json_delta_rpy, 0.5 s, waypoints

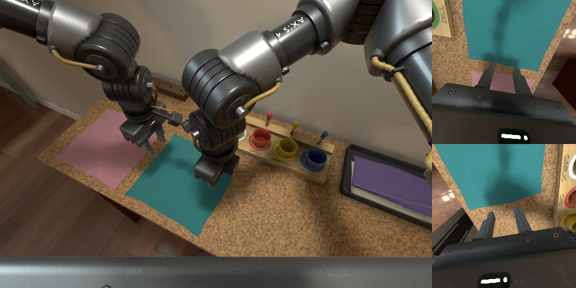R 346 -3 961, 0 -1 -100, 87 -49 0, 40. L 443 168 960, -1 0 -100, -87 50 0, 40. Base. Head 0 56. Camera 121 0 1440, 56 0 -83, 0 -100 0

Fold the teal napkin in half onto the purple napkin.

{"right": {"position": {"x": -0.7, "y": 11.9, "z": -98.1}, "rotation": {"roll": 0.4, "pitch": 0.1, "yaw": 1.8}}, "left": {"position": {"x": -5.6, "y": 12.3, "z": -98.1}, "rotation": {"roll": 0.1, "pitch": -0.3, "yaw": 1.3}}, "base": {"forward": 0.0, "left": 0.0, "turn_left": -0.1}, "head": {"pan": 0.1, "tilt": 0.0}}
